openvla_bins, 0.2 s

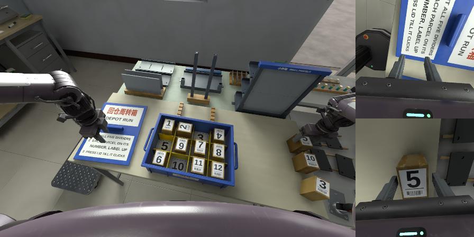R 641 115 722, 0 59 81, 99 13 -10, 72. L -324 75 624, 0 59 81, 0 -81 59, 40. Base. Head 0 54. Camera 1513, 0 -58 -81

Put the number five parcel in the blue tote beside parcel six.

128 129 130 128 128 128 166 128 128 128 128 128 128 92 128 128 128 128 128
